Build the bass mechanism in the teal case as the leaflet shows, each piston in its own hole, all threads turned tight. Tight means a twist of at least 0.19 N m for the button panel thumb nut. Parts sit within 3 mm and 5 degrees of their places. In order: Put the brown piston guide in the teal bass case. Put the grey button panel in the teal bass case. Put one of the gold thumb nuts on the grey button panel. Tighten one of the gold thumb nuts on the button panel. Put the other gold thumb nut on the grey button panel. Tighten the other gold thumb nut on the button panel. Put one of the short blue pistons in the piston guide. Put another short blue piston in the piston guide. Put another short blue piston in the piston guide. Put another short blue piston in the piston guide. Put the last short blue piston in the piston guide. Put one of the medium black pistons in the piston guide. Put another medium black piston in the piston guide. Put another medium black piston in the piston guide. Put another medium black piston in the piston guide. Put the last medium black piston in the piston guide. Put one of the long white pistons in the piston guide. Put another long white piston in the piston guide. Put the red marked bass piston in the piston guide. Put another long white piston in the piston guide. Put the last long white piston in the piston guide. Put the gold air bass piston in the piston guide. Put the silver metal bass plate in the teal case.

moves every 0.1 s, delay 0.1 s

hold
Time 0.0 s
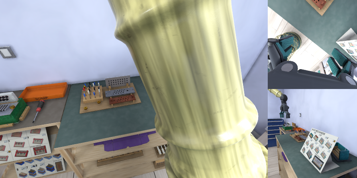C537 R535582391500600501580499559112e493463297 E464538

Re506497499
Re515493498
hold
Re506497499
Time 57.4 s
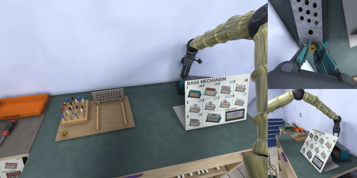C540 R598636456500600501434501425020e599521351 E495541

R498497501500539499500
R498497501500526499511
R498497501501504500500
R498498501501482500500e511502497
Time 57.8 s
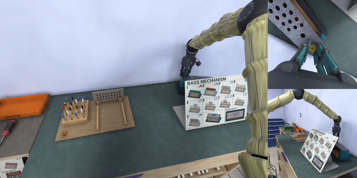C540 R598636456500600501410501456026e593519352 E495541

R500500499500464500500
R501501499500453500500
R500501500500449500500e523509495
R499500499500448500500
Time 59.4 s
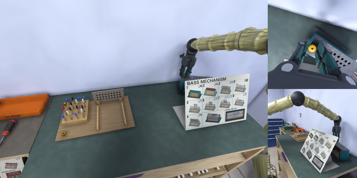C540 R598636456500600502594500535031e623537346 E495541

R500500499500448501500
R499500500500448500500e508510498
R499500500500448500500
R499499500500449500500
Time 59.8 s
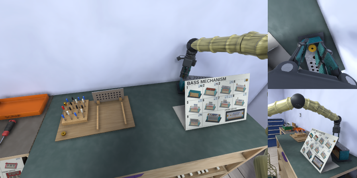C540 R598636456499600501549499587031e626540346 E495541

R499500499500449500500e507510498
R500500499500448500500
R500500500500448501500
R499499500500448501500e506509498
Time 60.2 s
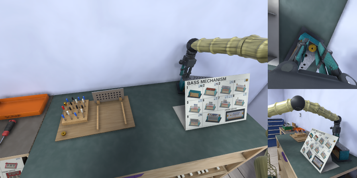C540 R598636456500600501463499593031e629545345 E495541

R499499499501449500500
R500499499501449500500
R500500499500449500500e505509499
R499500500500450500480
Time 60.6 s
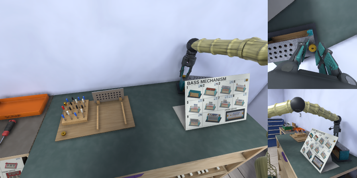C540 R598636456500600502413499549031e631547345 E495541

R499500500500459500500
R499499500500471501500
R500499499500484500500
hold
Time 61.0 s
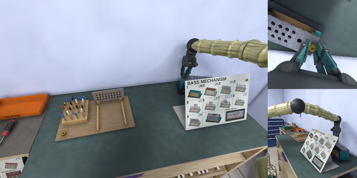C540 R598636456500600502400500496020e633550344 E495541

hold
hold
hold
R500499499500511500500e501501500
R500499499500524500500
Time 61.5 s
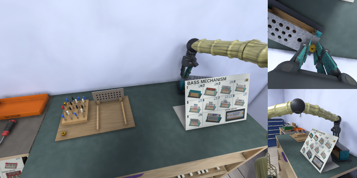C540 R598636456500600502400500496020e633550344 E495541

R500499500500537500500
R499499500499547499500e495496502
R499499500499552499500
R500499500500552500500
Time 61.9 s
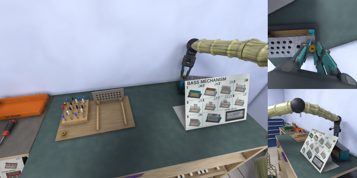C540 R598636456500600501421499562020e631548345 E495541

R500499499500552499500e496491500
R500499499500552499500
R500499500500552499500
R500499500500552499500e494492502
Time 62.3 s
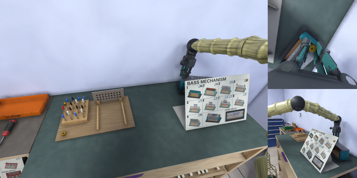C540 R598636456499600501488499599020e629544345 E495541

R499499500500552499500
R499498500500551500500
R499498500500552500500e493491502
R499498500500552499500
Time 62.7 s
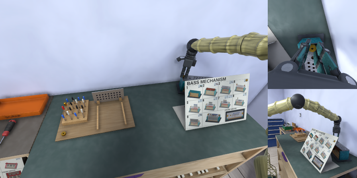C540 R598636456499600502554499584020e627541346 E495541

R499498500500552499500
R499498500500552500500e491490503
R499498500500552500500
R499498500500551500500
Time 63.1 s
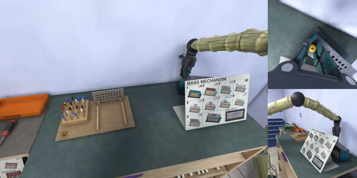C540 R598636456499600502599500510020e622535346 E495541

R499498500500552500500e489490503
R499498500500552500500
R499498500500551500500
R499498501500552500500e485489504
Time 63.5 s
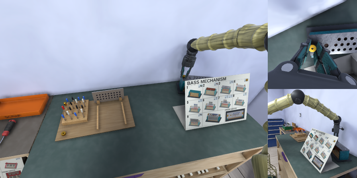C540 R598636456499600502583502444020e618531347 E495541

R499498501500552499500
R499498501500551500500e483489504
R499497501500552500500
R498497501500552500500e482489504
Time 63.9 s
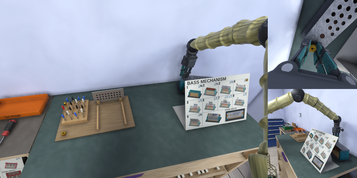C540 R598636456499600502509502400020e609525349 E495541

R498497501500551499500
R498497501500552499500
R498497501500552500500e479491504
R498497501500550500500
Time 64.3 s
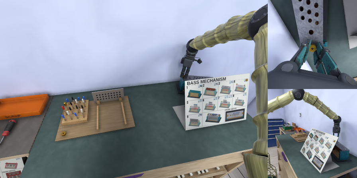C540 R598637456500600501436501424020e600521351 E495541

R498497501500541499500
R498497501500527499511e488496502
R498497501501504500500
R499497501501482500500
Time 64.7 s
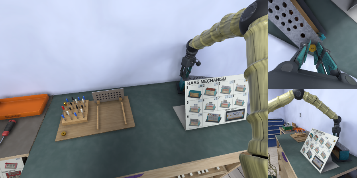C540 R598636456500600501410501456028e595520352 E495541

R500500499500465500500
R500501499500453500500e521508496
R500501499500449500500
R501500499500449500500e522510496
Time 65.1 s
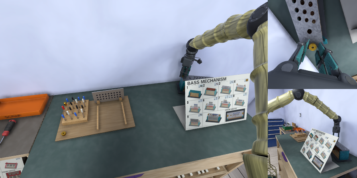C540 R598636456500600502457502410031e603522350 E495541

R499499499500448500500
R499500500500448500500e521512496
R499500499500449500500
R501500499500449500500
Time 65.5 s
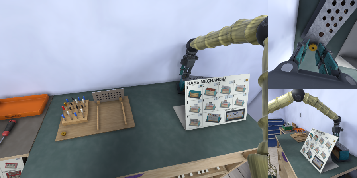C540 R598636456500600502534502406031e612527348 E495541

R500500500500448500500e517512496
R499500500500449500500
R499500500500449501500
R500500499500448501500e514513497
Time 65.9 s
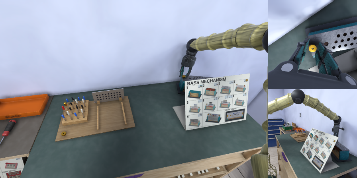C540 R598637456500600502586501449031e617531348 E495541

R500499499500448500500
R500500499500448500500e512512497
R499500500500448500500
R500500500500448500500e510512498
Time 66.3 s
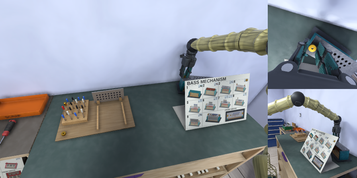C540 R598636456499600501594500535031e623537346 E495541

R499499499500448500500
R499500499500449500500
R499499500500449501500e508511498
R499499500500448501500
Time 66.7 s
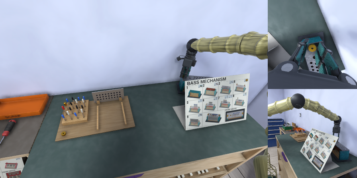C540 R598636456500600501550499587031e626540346 E495541

R500500499500448500500
R500500499501448500500e508510498
R499500499501449501500
R499500500500449501500
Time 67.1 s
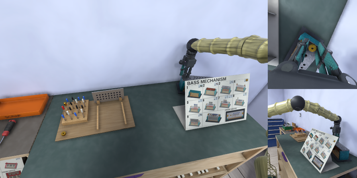C540 R598636456499600501464498593031e630546345 E495541

R499499500500448500500e504508500
R499499500500448500500
R500500499500449500500e505509499
R499500499500450500480
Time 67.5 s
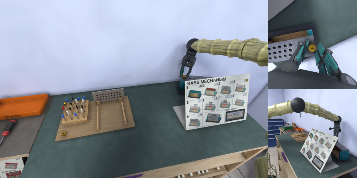C540 R598636456500600501408500540031e632549345 E495541

R500500500500459500500
R499499500500471500500
R500499500500485500500
R500499500500495500500
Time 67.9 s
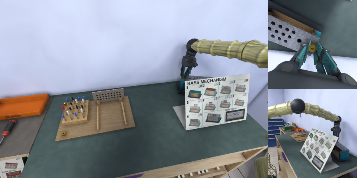C540 R598636456500600501400500495020e632550345 E495541

hold
hold
R500499500500511500500e502502498
R500499500500524500500
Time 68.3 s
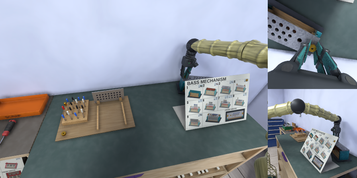C540 R598636456500600501400500500020e633551345 E495541

R500499500500537500500
R500499500501547499500
R499499500500552499500e497493499
R500499500500552500500
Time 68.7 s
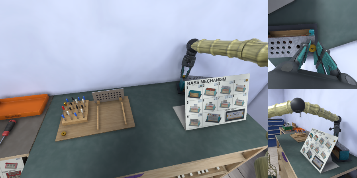C540 R598636456500600502415499553020e632549345 E495541

R500499500500552500500
R500499500500552499500e495492501
R499499500500552499500
R499499500500552499500
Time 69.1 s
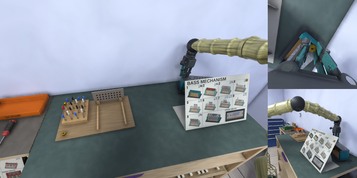C540 R598636456499600502489498599020e630545345 E495541

R499499500499552499500e493491501
R499499500499551499500
R499499500500551500500
R499499500500552500500e494491500
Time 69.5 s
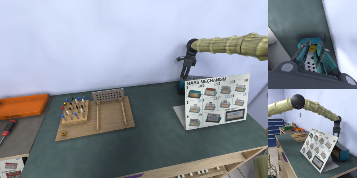C540 R598637456499600501562499578020e626540346 E495541

R499499500500552499500
R499498500500552499500
R499498500500552500500e491489502
R499498500500552500500
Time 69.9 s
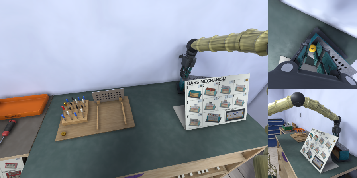C540 R598637456499600502599501510020e623536346 E495541

R499498500500552500500e489489503
R499498500500552500500
R499498500500552499500e487489503
R499498501500552499500
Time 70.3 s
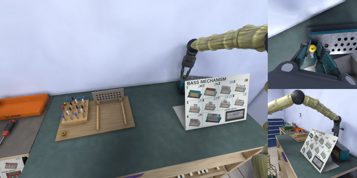C540 R598637456499600502577502437020e617531347 E495541

R499498501500552500500
R499498501500551500500e484489504
R499498501500551499500
R499498501500552499500
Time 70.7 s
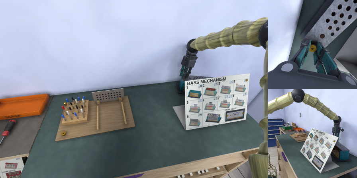C540 R598637456500600502509502400020e610526349 E495541

R498498501500552500500e481490504
R498498501500552500500
R498498501500552499500e479491504
R498497501500550499500
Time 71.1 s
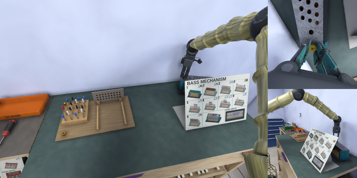C540 R598637456499600501444501417020e604523350 E495541

R498497501500541500500
R498497501501527500511
R498497501501504499500
R498498501500482499500
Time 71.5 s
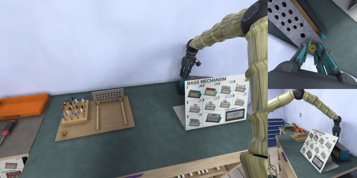C540 R598636456500600502412501453031e596520352 E495541

R500501499500465500500e518507497
R501501499500454500500
R501500499500449500500
R499499499500448500500e523510495
